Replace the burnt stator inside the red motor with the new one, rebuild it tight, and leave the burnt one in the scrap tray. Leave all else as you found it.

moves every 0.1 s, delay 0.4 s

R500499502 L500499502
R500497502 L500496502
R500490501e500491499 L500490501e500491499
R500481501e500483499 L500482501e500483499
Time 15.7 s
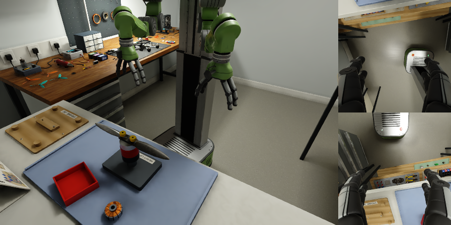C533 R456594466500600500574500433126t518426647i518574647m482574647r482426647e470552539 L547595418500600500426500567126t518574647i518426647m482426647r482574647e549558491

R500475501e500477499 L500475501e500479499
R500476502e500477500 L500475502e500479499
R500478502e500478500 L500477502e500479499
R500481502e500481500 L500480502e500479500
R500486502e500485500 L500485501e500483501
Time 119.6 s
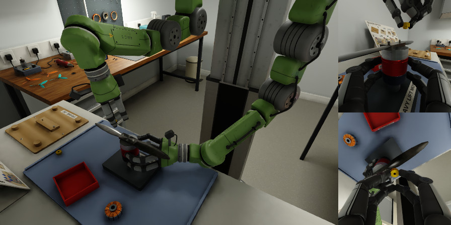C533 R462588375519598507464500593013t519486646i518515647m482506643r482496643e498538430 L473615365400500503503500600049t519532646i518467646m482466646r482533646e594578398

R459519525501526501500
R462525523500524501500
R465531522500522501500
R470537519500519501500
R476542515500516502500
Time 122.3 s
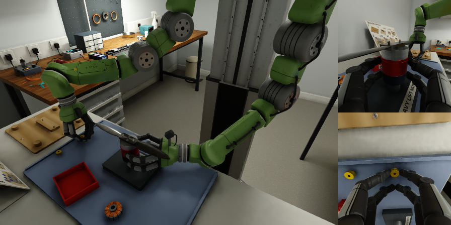C533 R418628399517598489556499583018t518483647i518518647m482509644r482493644e478560437 L473615365400500503503500600049t519532646i518467646m482466646r482533646e595578398

R520453488501500501500i500507500m500511501r500489501
R527456483502499502500
R534462478503499502500
R539469475503499502500
R543477473503499503500r500499500e523489496 Le499499500
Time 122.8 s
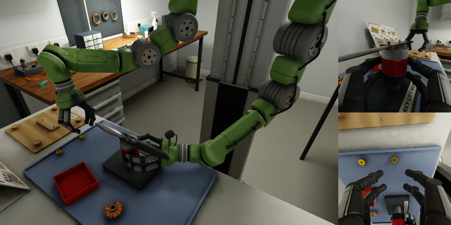C533 R420611397515598489556501583051t518466646i518533647m482530646r482470646e481556437 L473615365400500503503500600049t519532646i518467646m482466646r482533646e595578398

R546484472503499503500e524489497
R547489471503499503500e522491497 Le498497499
R547494470502499503500e519498496
R547500471502499503500e516503495
R546504471502499503500
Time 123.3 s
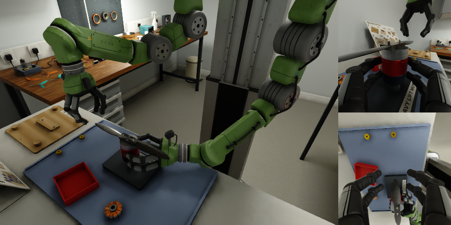C533 R438593386509599493555500583055t518464646i518535647m482535647r482465646e492551435 L473615365400500503503500600049t519532646i518467646m482466646r482533646e594578398

R540510475502499503500
R530515482502500502500
R518519490
R507520496
R502518500
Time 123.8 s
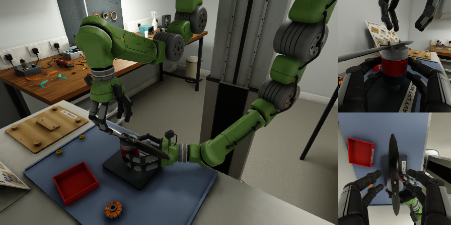C533 R463591371502600499554500584055t518464646i518536647m482535647r482465646e502550434 L473615365400500503503500600049t519532646i518467646m482466646r482533646e594578397

R501513501
R501508501
hold
hold
hold
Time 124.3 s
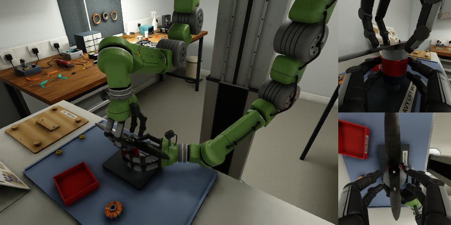C533 R472601365500600501554499584055t518464646i518536647m482535647r482465646e505556432 L473615365400500503503500600049t519532646i518467646m482466646r482533646e594578397

hold
R500500501t500505500i500494500m500494500r500505500
Rt500511500i500489500m500489500r500511500
Rt500512500i500488500m500489500r500512500
Rt500502499i500496499m500496499r500504499
R501500500t500505498i500491497m500489497r500509497
Rt500510497i500483495m500481494r500517495
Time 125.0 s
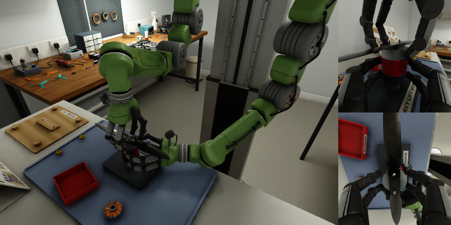C533 R471603366500600500554500584053t518465646i518535647m482534647r482465646e505557433 L473615365400500503503500600049t519532646i518467646m482466646r482533646e594578397

Rt500513496i500481494m500480493r500519494
Rt500512497i500482495m500481494
hold
hold
R501494501e499502499 Le504508502
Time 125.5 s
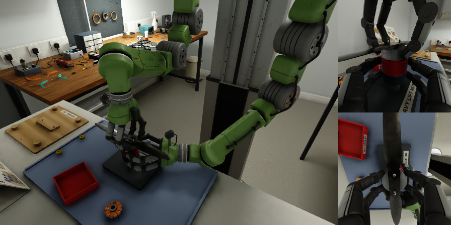C533 R471603366501600500554499584039t519472646i518527646m482528646r482472646e505557433 L473615365400500503503500600049t519532646i518467646m482466646r482533646e594578397

R501489501
R501486500
R500485500
R501487501
R501486501
R501487500
R501489501
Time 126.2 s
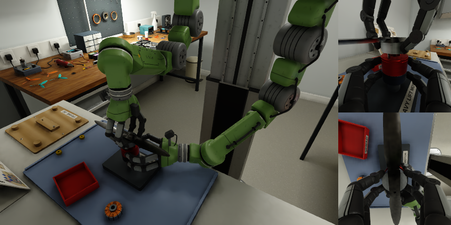C533 R471600366500600500554500584039t519472646i518527646m482528646r482472646e505556432 L473615365400500503503500600049t519532646i518467646m482466646r482533646e595580398

R501493501
hold
hold
R496495502500504501500
R490492505500508501500e497493500 Lt499468488i501547479m501548477r501454478
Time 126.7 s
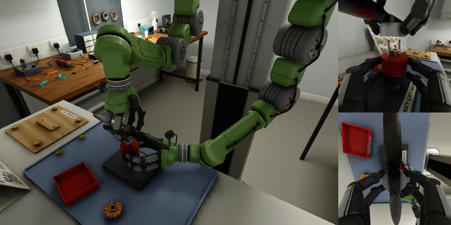C533 R471593366500600500554500584039t519472646i518527646m482527646r482472646e504553432 L473615365400500503503500600049t519532646i518467646m482466646r482533646e595580398

R484494507500513500500e495494500
R480498508500516500500e493499500
R479502509500518500500e493503499
R479504509500518500500e493504499
R479505509500518501500e492503499
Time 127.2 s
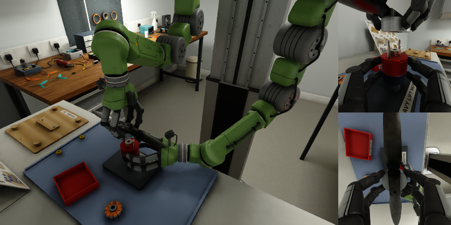C533 R469591366500600500559500581039t519472646i518527646m482527646r482472646e504551432 L473615365400500503503500600049t519532646i518467646m482466646r482533646e595579398

R479506509500518501500e492505499
R479506509500518501500 Le499499499
R479507509500518500500
R479508509500517500500
R479510509500517501500
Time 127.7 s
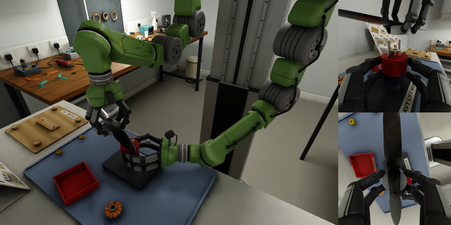C533 R457593370500600500582500558039t519472646i518527646m482527646r482472646e500552431 L473615365400500503503500600049t518532646i518467646m482466646r482533646e595580398

R479509509500518501500
R480510509500518500500
R479511509500518500500
R479512509500518501500
R479512509500518501500
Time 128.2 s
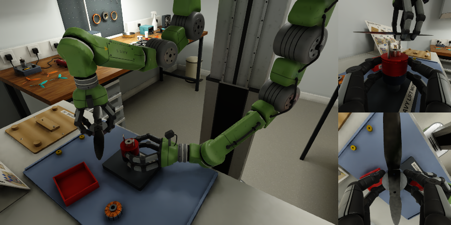C533 R446597374500600500595500531039t519472646i518527646m482527646r482472646e495555430 L473615365400500503503500600049t518532646i518467646m482466646r482533646e595580398

R480513509500517501500
R480515509500517501500
R479517509500518501500
R479519509500518500500
R480521509499518500500
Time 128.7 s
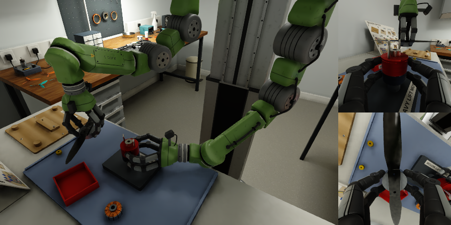C533 R433604379500600501600500494039t519472646i518527646m482527646r482472646e489558430 L473615365400500503503500600049t518532646i518467646m482466646r482533646e595580398

R481525508499517501500
R483528507500514501500
R489527505500510501500
R495523503500505501500
R499517502500502501500
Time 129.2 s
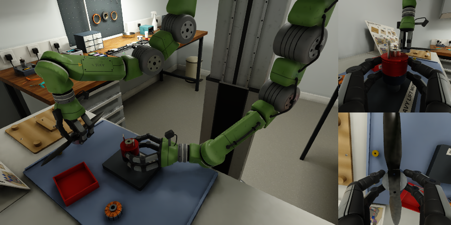C533 R421615383501600500592499462039t519472646i518527646m482527646r482472646e482561429 L473615365400500503503500600049t518532646i518467646m482466646r482533646e595580398

R501510501
R502504500
hold
hold
R501500500t500506499i500491498m500491498r500509498
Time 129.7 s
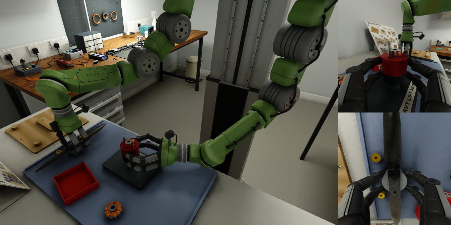C533 R415628386501600501585500447039t519472646i518527646m482527646r482472646e479563429 L473615365400500503503500600049t518532646i518467646m482466646r482532646e595580398

Rt500501500i500500501m500500501r500501500
Rt500499500i500501500m500501500r500499500
Rt500499500i500501500m500501500r500499500
Rt500498500i500502500m500502500r500498500
Rt500498500i500502500m500502500r500498500
Rt500498500
hold
R501494501i500502500m500502500
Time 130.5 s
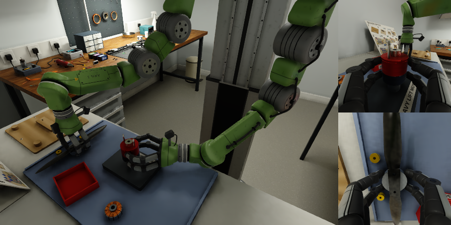C533 R415630385500600500585500447043t519470646i518529646m482529646r482470646e479563429 L473615365400500503503500600049t518532646i518467646m482466646r482532646e595580398

R501487501r500499500
R501481501
R502477500t500499500
R506472498500496500500
R513464495500491500500
R524460491500484500500
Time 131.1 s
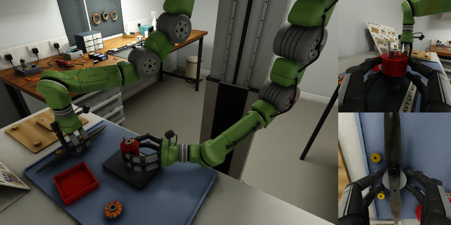C533 R415628386500600501585500447048t519468646i518532647m482532646r482468646e479563429 L473615365400500503503500600049t518532646i518467646m482466646r482532646e595580398

R534461486500477500500
R542465483501471499500
R546470482501468499500
R549476481500466499500
R550480480500465499500
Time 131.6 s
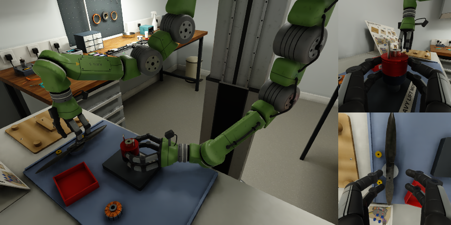C533 R421611383499600500591501459049t519467646i518532647m482532646r482468646e483560429 L473615365400500503503500600049t518532646i518467646m482466646r482532646e595580398

R551483479501464499500
R553486479501463499500
R552490479500464499500
R550494480500465499500
R542500484500471499500
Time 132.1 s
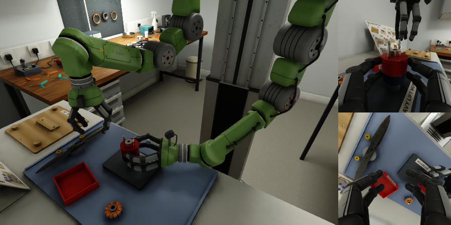C533 R445596374499600500599501516049t519467646i518532647m482532646r482468646e494556430 L473615365400500503503500600049t518532646i518467646m482466646r482532646e595580398

R529505490500480499500e509499501
R516506494500489499500e505500501
R506503498e502501500
Re500501501
R500499501499500500500
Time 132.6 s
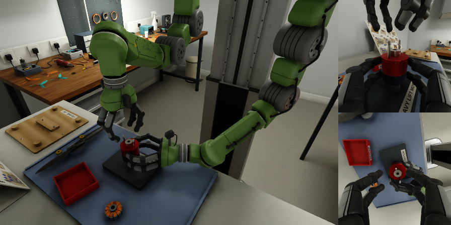C533 R471592364499600500570500571049t519467646i518532647m482532646r482468646e504552430 L473615365400500503503500600049t518532646i518467646m482466646r482533646e595580398

hold
hold
R501503501t500504500i500495500m500495500r500504500
R501506501
R501507501t500504500i500495500m500495500r500504500
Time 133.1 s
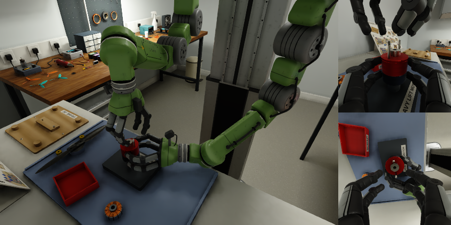C533 R475594362500600500562500578049t519467646i518532647m482532646r482468646e505552430 L473615365400500503503500600049t518532646i518467646m482466646r482533646e595580398

R501508501500501500500t500504500i500495500m500495500r500504500
R501509501t500504500i500495500m500495500r500504500
R501509501t500504500r500504500
R501508500t500501500
R501509501t500506498i500491497m500491497r500509498
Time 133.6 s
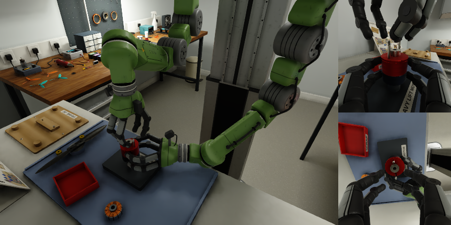C533 R475596363500600500562500578041t519471646i518528647m482528646r482471646e505553431 L473615365400500503503500600049t518532646i518467646m482466646r482533646e595580398

R501509501t500501500i500498500m500498500r500501500
R500508501t500506499i500492498m500492498r500507498
R500504500t500498501i500504501m500504501r500497501
R501501501i500504501m500504501
Ri500506501
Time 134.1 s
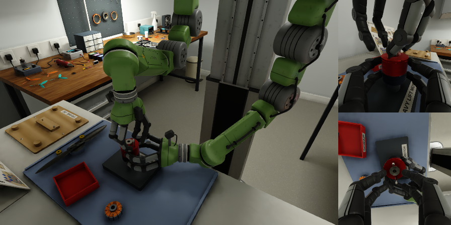C533 R475601363500600500563500578030t519476646i518522646m482522646r482477646e505556431 L473615365400500503503500600049t518532646i518467646m482466646r482533646e595580398

Ri500503501m500503501r500498501
Rt500502500i500498500m500498500r500502500
Rt500504500i500495500m500496500r500504500
Rm500495500
Rt500504500i500495500m500496500r500504500
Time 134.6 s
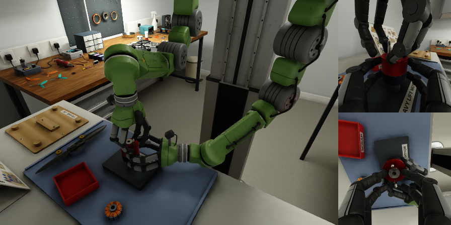C533 R475603363500600500563500577030t519477646i518523646m482522646r482477646e505557432 L473615365400500503503500600049t518532646i518467646m482466646r482533646e595580398

Rt500504500i500495500m500496500r500504500
Rt500499500i500498500m500495500r500504500
Ri500501500r500504500
Rm500495500r500504500
Rm500495500r500504500
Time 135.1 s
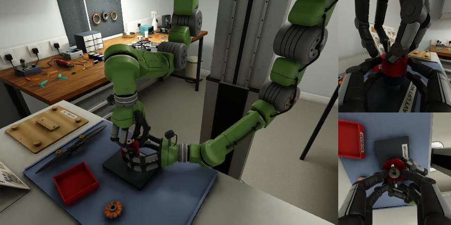C533 R475603363500600500563500578023t519480646i518519647m482518646r482481646e505557432 L473615365400500503503500600049t518532646i518467646m482466646r482533646e595580398

Rm500495500r500504500
Rm500495500r500504500
Rm500495500r500504500 Lt501468488i499547479m499548477r499454479
Rm500495500r500504500
Rr500504500
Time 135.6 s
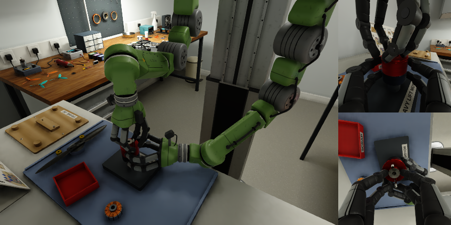C533 R475603363500600500563500577024t519479646i518520647m482512646r482486646e505557432 L473615365400500503503500600049t518532646i518467646m482466646r482533646e595580398

Rr500504500 Li499547479m499548477r499454478
Ri500498499r500501499 Li499547479m499548477r499454478
Rt500517494i500474489m500476486r500523487 Li499547479m499548477r499454478
Rt500501501i500497500m500498500r500503500 Li499547479m499548477r499454478
Rt500503499i500493498m500492496r500507497 Li499547479m499548477r499454478
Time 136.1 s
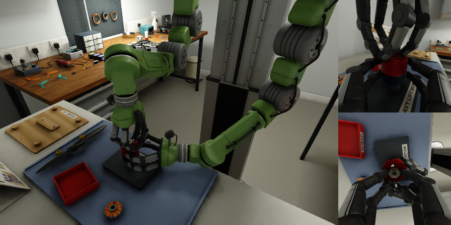C533 R475603363500600500563500577024t519479646i518520647m482506647r482492647e505557432 L473615365400500503503500600049t519532646i518467646m482466646r482533646e595580398

Rt500520491i500470485m500470480r500529482
Rt499536478i500452464m500453457r500546459
Rt499540472i500447454m500450446r500550449
Rt500539473m500451448
Rm500450448r500550451
hold
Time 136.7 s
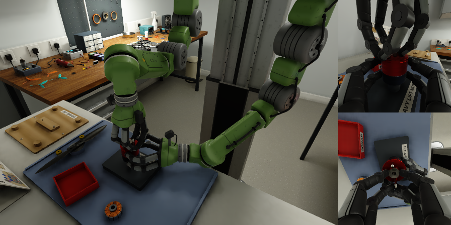C533 R475603363500600500563500578018t519482646i518517646m482504646r482494646e505557432 L473615365400500503503500600049t519532646i518467646m482466646r482533646e595580398

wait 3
R501498500
hold
hold
R502498502500491501500
R502498503500482501500
R502498503500479500500
R502498503500480500500
R501498502500487500500
hold
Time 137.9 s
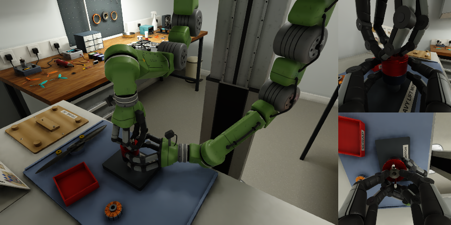C533 R475604363500600500559500581017t519484645i518516645m482503645r482495645e506557432 L473615365400500503503500600049t519532646i518467646m482466646r482533646e595580398

hold
R501498502500491501500
R501498503500483501500
R501498504499480501500
R501498504499481500500
